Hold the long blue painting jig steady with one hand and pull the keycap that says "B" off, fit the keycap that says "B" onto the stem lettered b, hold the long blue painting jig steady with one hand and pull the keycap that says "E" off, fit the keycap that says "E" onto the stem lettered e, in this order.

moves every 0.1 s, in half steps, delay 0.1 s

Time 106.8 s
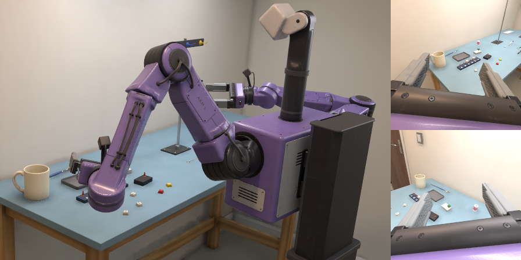C517 R519612729400507500498469595094e658615729 L448624578470507595593524527094e491558575

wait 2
L495502503501500497500
L488504511502498496500
R500500500 L476508518504496492500
L467512527504496488500e495502503
L457516536506494484500e495504503
L448522545505494479500e493504504
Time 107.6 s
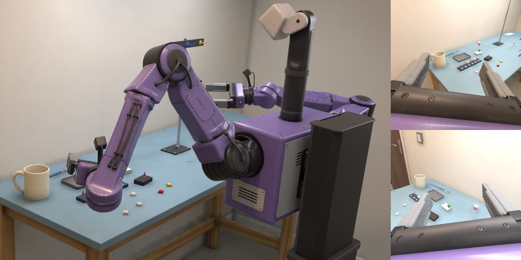C517 R519612729400507500498469595094e658615729 L444625581469507595594519529094e490558575

L440530557503492476500e490506507
L435538568503490472500e488508511
L431548580500488468500e486508512
L432558589498488465500e486510514
L436566601494488463500e486510514
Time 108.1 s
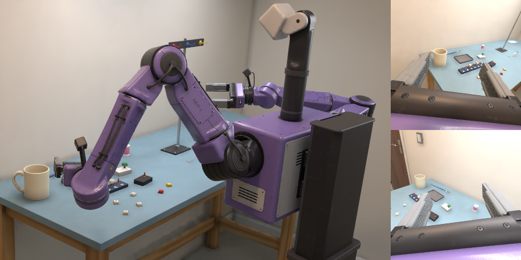C517 R519612729400507500498469595094e658615729 L433631591466509594594504534094e488559576

L440574611490488461500e487510516
L446580621486488461500e488510518
L457584630480490460500e486510519
L470588634477490462500e487510521
L485588638473492463500e487510521
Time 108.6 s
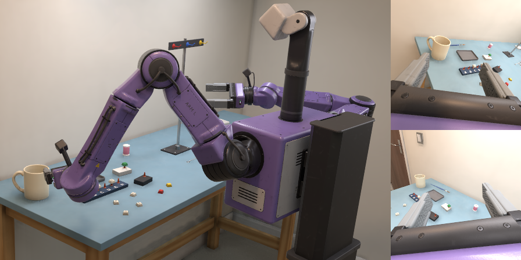C517 R519612729400507500498469595094e658615729 L421645613463523590590483541094e485562579

L496586638468492466500e489510519
L510580636464492469500e492508520
L522572632462494472500e492508520
L533562627460494476500e492508520
L540550620459496482500e492508517
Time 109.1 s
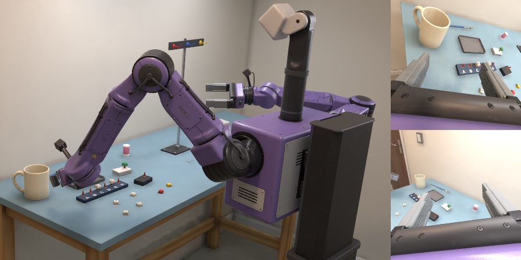C517 R519612729400507500498469595094e658615729 L420661640467548581582472550094e482564582

L545538610459496486500e494508516
L550526599462496490500e494508516
L550514589464494493500e495506513
L551502579465494495500
L551492569469494497500e495506511
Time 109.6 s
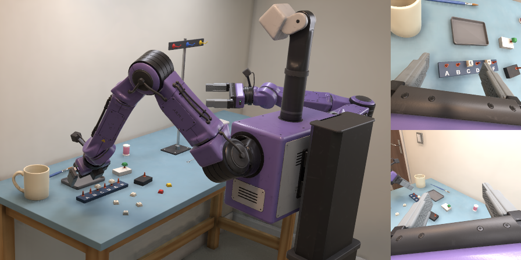C517 R519612729400507500498469595094e658615729 L428669661470570565578479559094e480566586

L549484559470494498500e497504509
L547478548474494501500e497504509
L544474540477494501500e497504507
L540472534481494501500e496504505
L533472528484494501500e496504505
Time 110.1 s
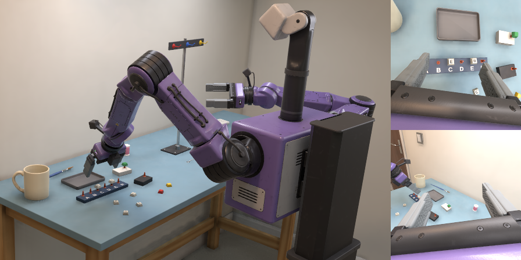C517 R519612729400507500498469595094e658615729 L438666674468582547575491566094e480567588

L529476521487494502500e496504505
L523480516489496502500e497504502
L519484511491496501500e498502501
L512486507e498502501
L507492503
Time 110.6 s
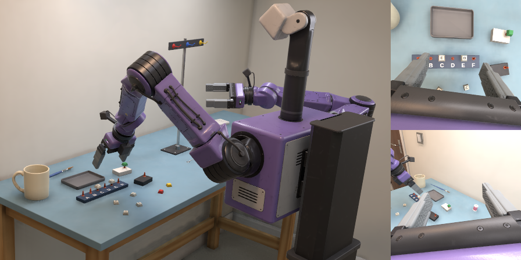C517 R519612729400507500498469595094e658615729 L443662677466585540573497569094e479567588

hold
hold
hold
R492506496501498497500 L501502502
R483516492501496494500 L499504503499498498500
R463534484501490490500 L501508504498498497500
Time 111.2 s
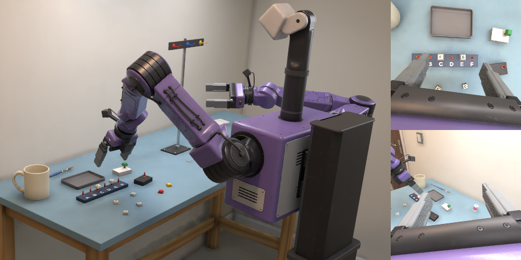C517 R519612729400507500497469595094e658614729 L444661678466586538572498569094e479568588

R443552476500484483500 L501512509495496496500
R420570464502478477500 L501516512494496494500
R406580457501474473460 L502520513493494493460
R397588454502472470460 L500520514493494493460
R394588453502470470464 L503520515492494491460
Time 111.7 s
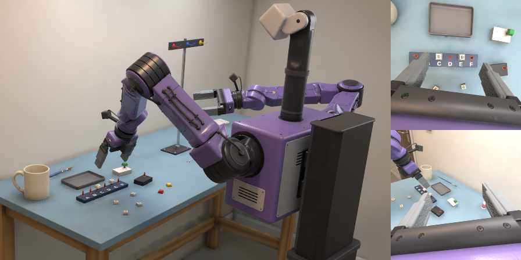C517 R508622725402518489484469594088e645600734 L444663680467588535570498571085e478569592

R394588453502470467500 L503518515492494491468
R395588455504470466500 L505518514492494491500
R396588457504470466500 L503518515493494493500
R397590458504468466500 L503518515493494493500
R399590457503468464500 L502518513492492491500
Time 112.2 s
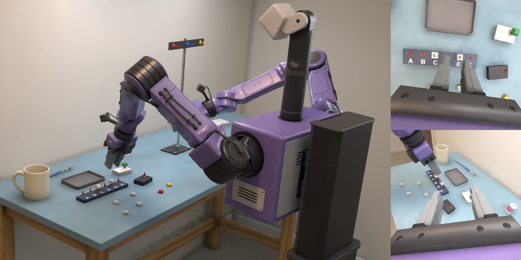C517 R485641715414541469457475587052e601576728 L445667683471592528567498574023e476573598

R402592455503468464500 L503518512492492491500
R405594453503468464500 L503520512490494492500
R410596449503468464500 L503520512491494494500
R417598448504468466500 L502522511493494493500
R425598447504470466500 L499520510493494493500
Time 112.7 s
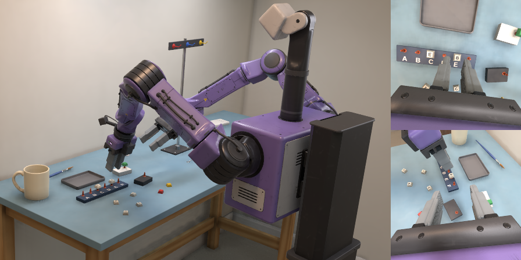C517 R466659706435559452434487574052e568583714 L445671685475594521563499577023e476577604

R436590449503474472500 L500520507493494493500
R451578456503478476500 L499518506494496494500
R466558467503484483500 L501514504
R478540478502490489500 L501508502498498497500
R487522487501494494500 L501504502
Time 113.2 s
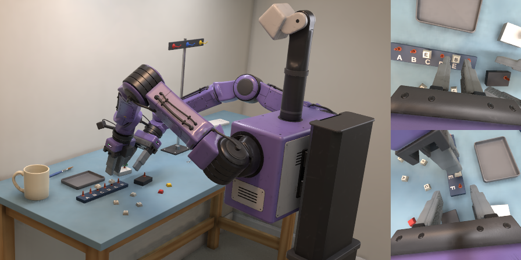C517 R456675698455570444421499562052e553602705 L445675687478596517561500579023e475580607

hold
hold
hold
hold
hold
R499502498 L498502501
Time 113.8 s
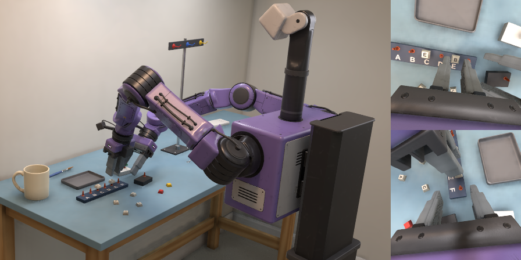C517 R454677696457571444420500560052e552605704 L445675687479596516560500580023e475580607

R498504497 L498504501
R497512495 L498510501
R494518492 L498518501
R493526490 L498524501
R491530490 L498530501
R491532490 L500532500
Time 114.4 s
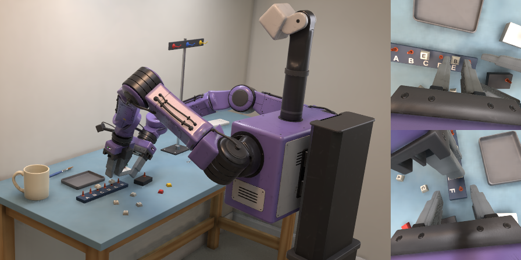C517 R454679695457571444420500560052e551607703 L445677687479596516560500580023e474582608

R492532488 L500532500498500501500
R492528488 L502528499
R493524490 L500524500
R496518493 L500518500
R497512495 L500512500
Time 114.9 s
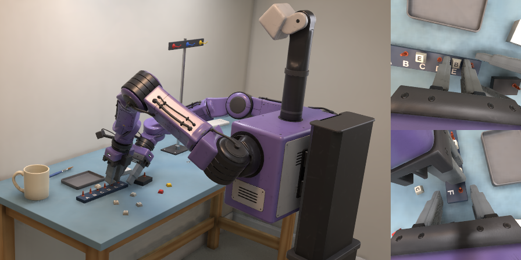C517 R452686693457571444420500560052e549614702 L444684687479596515560501580023e473585610

hold
hold
R500500500
hold
hold
R500500500500500500460 L500500500500500500477
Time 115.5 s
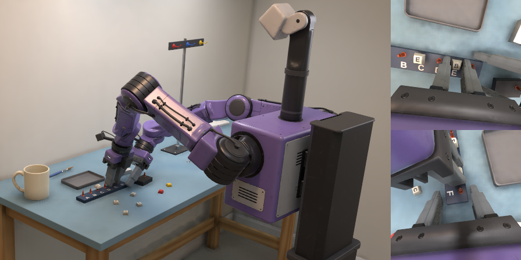C517 R452687693457571444420500560052e549615701 L444685687479596515560501580023e473585611

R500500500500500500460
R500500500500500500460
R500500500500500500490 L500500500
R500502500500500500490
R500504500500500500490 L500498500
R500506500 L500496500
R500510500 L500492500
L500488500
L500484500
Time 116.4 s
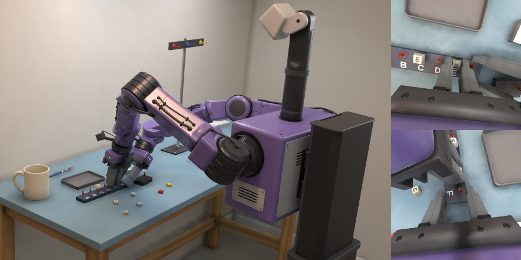C517 R451687693457570444420499560040e549615701 L445685687479597515560501580017e473585611

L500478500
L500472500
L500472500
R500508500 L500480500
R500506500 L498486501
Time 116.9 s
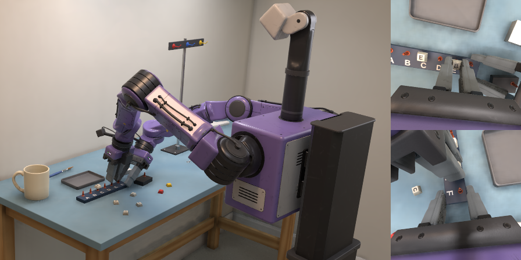C517 R451687693457570443420499560040e549616701 L445681687478596516560501580017e474584609

L498490501
hold
L500496500
hold
hold
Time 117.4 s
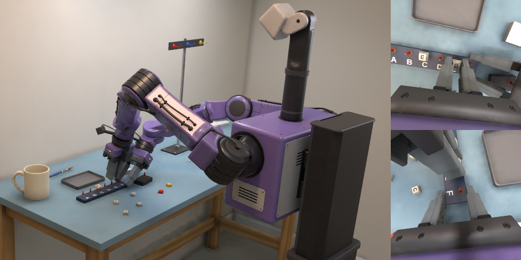C517 R451687693457570443420499560040e549615701 L445679687479596515560501580017e474583609

hold
L495500496
L491500490
L479502476
L470502462e490494471
L458502449e488494460
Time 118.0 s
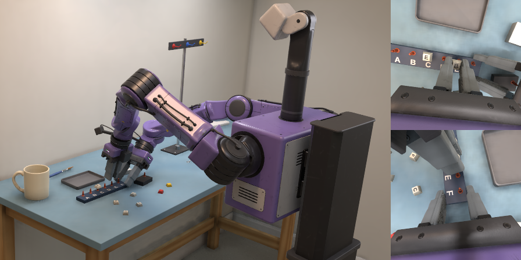C517 R451687693457570443420499560040e549615701 L443679685478596515560501580017e473582607

L453500440501500497500e485496452
L449502435
L449502435
L456508443
L464514454
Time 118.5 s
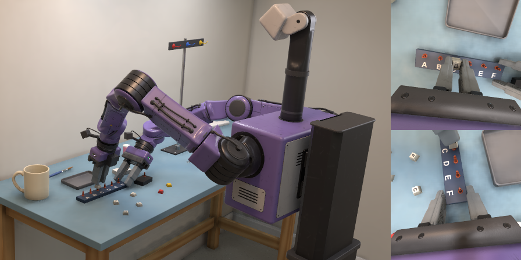C517 R452687693457570444420499560040e549615701 L433679672480597516561500580017e470582596

L475518471
L484518484
hold
hold
hold
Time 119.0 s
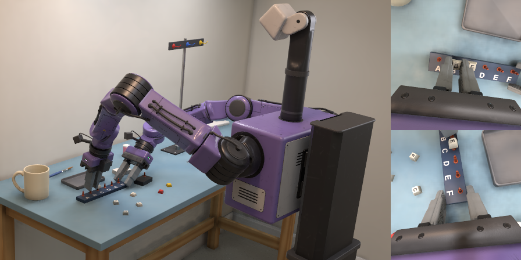C517 R452687693457570444420499560040e549615701 L430682668480597516560500580017e468584594

L500502500
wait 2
L500502500
L500504500
L500506500
L500508500
L500512500
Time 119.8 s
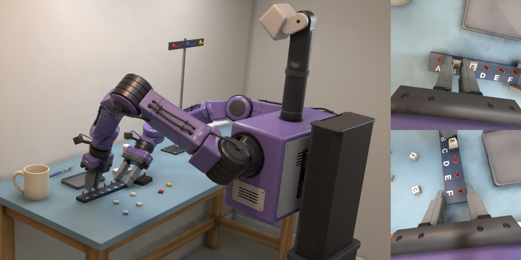C517 R452687693457570444420499560040e549615701 L430683668480597516560500580017e468584594

L498514501
L500518500
L500522500
L500524500
L500526500
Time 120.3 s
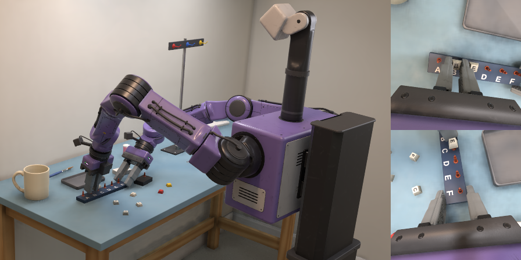C517 R452687693457570444420499560040e549616701 L430684668479596516560500580017e468584595

L500524500
hold
L500510500
L500502500
L500498500
L500496500
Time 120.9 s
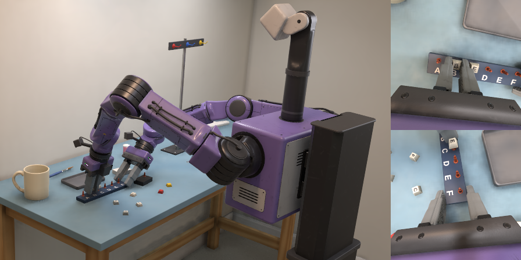C517 R452687693457570444420499561040e549615701 L430685668479596516561500580017e468585595

hold
hold
hold
R500500500500500500500
hold
hold
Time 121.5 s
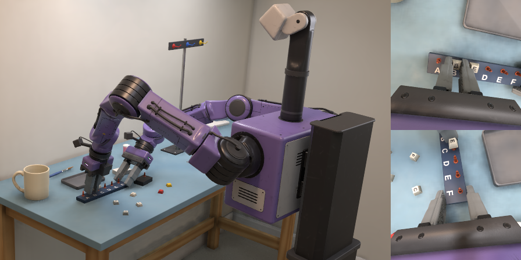C517 R452687693457570443420500560040e549615702 L430685668480597516560500580017e468585595

hold
hold
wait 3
R502500499500500500510 L500496500501502502510
L500496500501502502504
hold
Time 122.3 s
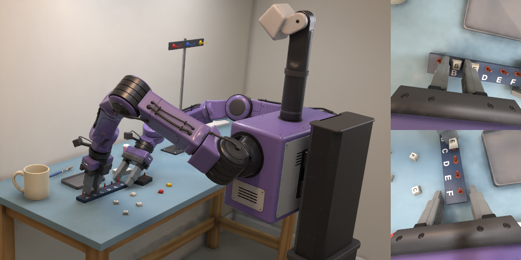C517 R452687692457570443420500560050e549615702 L430684668479597516561500579021e468585594

hold
hold
L500498500
L500492500
L502482499
L504474502
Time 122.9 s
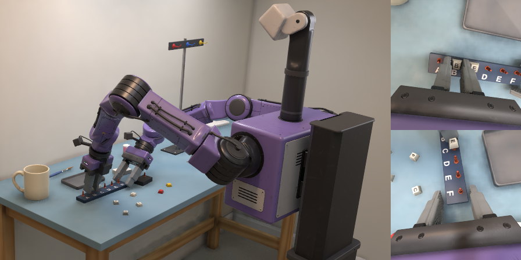C517 R452687692457570443420500560050e549615702 L430684668479596516561500579021e468584594

L509472510
L515476519
R495502496 L522486529
R492504491 L524496532
R484502480502500499500 L523512528
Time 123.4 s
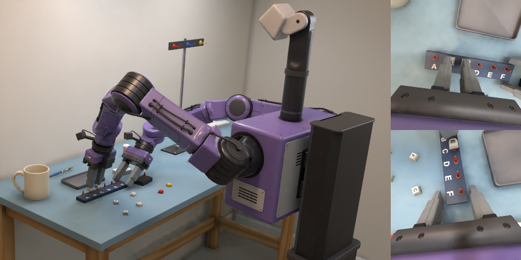C517 R451687692457570443420500560050e549615701 L432679671479596516561500579021e469582594

R478500471 L518522519
R475502466 L511528512
R477502470 L504528507
R480502475 L502522503
R486502483500502500500 L501516502
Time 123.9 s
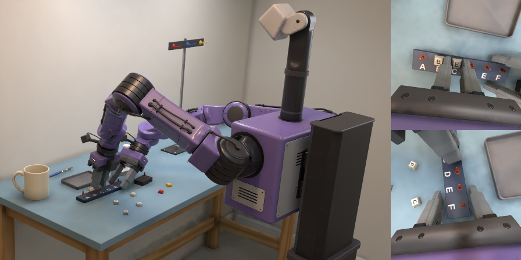C517 R447687687457571444420500560050e547620697 L435684674479596516561500579021e469584599

hold
hold
hold
hold
hold
R499500498500500500460 L500500500500500500479
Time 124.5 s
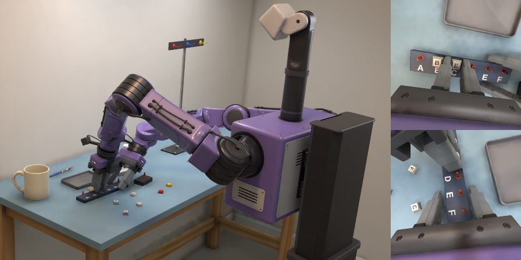C517 R446687686457571444421500561050e547622695 L435685674479596516561500579021e469585600

R499500498500500500460
R499500498500500500461
L500500500
hold
R499504498
R499508498 L500498500
R499512498 L500496500
R499516498 L500492500
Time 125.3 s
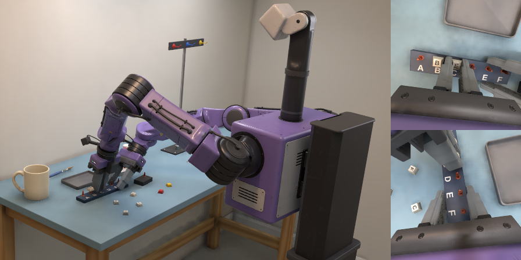C517 R446687685457571444421500561040e547623695 L435685674479596516561500579017e469585600

L500488500
L500482500
L500476500
L500474500
R500514500 L500476500
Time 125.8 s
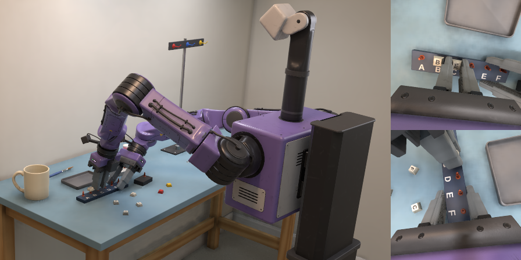C517 R446687685457571444420500560040e547624695 L435683674479596516561500579017e469584599

R499512498 L498484501
R499510498 L497486502
R499508498 L498488501
R499506498 L498492501
hold
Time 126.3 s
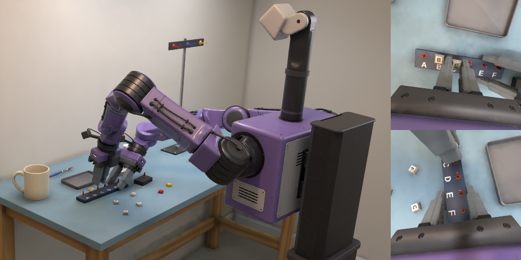C517 R446687685457571444420500560040e547623695 L435679674479596516561500579017e470583598

hold
hold
R500500500500500500500
hold
hold
hold
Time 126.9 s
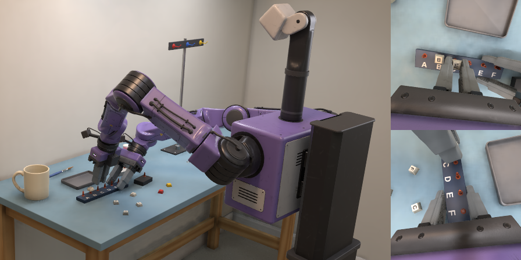C517 R446687685457571444420500560040e547622695 L435679674479596516561500579017e470582597

R500500500500500500510
hold
hold
R502502503 L503500505
R506504508 L507500510
R512502518 L517502522
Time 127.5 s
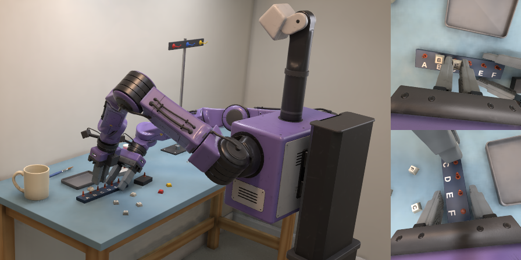C517 R446687685457571444420500560050e547622696 L435679674479596516561500579017e470582598

R521500527 L525504534500498500500
R526500535 L536506546
R526500535 L541506554
R523500530 L539508551
R516500520 L532512544
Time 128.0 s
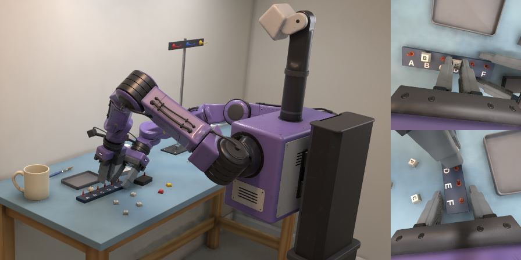C517 R449687690457571444420500561050e548618699 L440680681479596516560500580017e471583603

L523514530
L515514519500500500500
hold
hold
L501502502
